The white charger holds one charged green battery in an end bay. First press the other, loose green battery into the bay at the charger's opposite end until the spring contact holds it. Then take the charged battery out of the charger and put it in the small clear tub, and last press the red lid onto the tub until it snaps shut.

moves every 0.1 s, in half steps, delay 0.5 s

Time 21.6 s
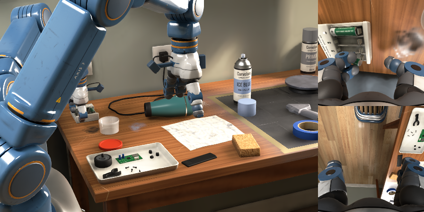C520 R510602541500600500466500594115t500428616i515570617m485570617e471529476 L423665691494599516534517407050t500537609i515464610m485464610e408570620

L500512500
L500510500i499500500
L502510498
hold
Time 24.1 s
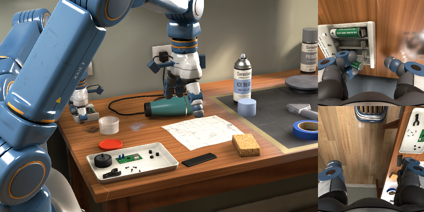C520 R510602541500600500466500594115t500428616i515570617m485570617e471529476 L423668693494598517533518407050t500537609i516465611m485464610e408573621

L500492502
L498494502i496499500
hold
L500498500i496500499
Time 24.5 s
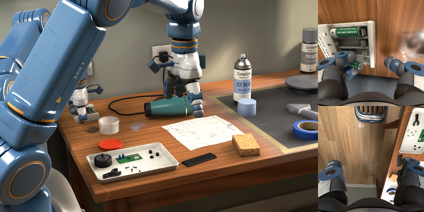C520 R510602541500600500466500594115t500428616i515570617m485570617e471529476 L423667693494598516533517407050t500537609i516464611m485464610e408572621

hold
hold
hold
L500502496501498492500i496500500
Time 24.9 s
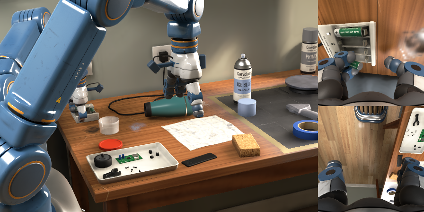C520 R510602541500600500466500594115t500428616i515570617m485570617e471529476 L423666693494598516533517407051t500537609i516463611m485464610e408572621

L502504494505498486500
L500506496505500488500
L500510498503500492500i496501500
L500512500e484506503
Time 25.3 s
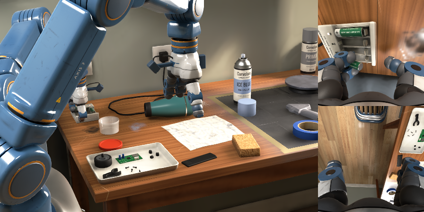C520 R510602541500600500466500594115t500428616i515570617m485570617e471529476 L423666693494598516533517407051t500537609i516463610m485464610e408572621

L500512500502500498500i495501500m503501501e488508505
L502512500e498508502
Le506508504
L506512500m504499502
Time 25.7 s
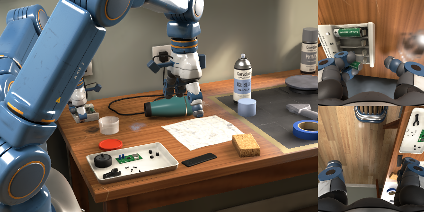C520 R510602541500600500466500594115t500428616i515570617m485570617e471529476 L423668692502598519535517408051t500537609i516464610m485464610e404570621

L508512499i496500500m504499502
hold
hold
Lm505498503
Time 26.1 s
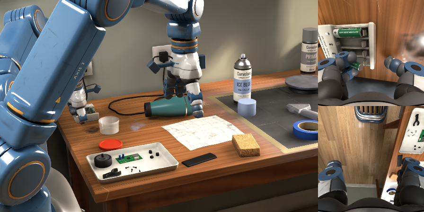C520 R510602540500600500466500594115t500428616i515570617m485570617e471529476 L423668693503598521536519408050t500537609i515465610m484465609e404571621

Li497499500m506498503
hold
hold
L502510498497500492500i497500500m506498503
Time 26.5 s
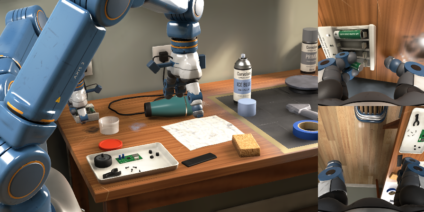C520 R510602540500600500466500594115t500428616i515570617m485570617e471529476 L424668693503598521536519409050t500537609i514465610m484465609e404571621

L504510498499500488500
L504510498501502486500m506497503
L504510498503502486500i497500500
L504510498503500484500
L506508498501500484500
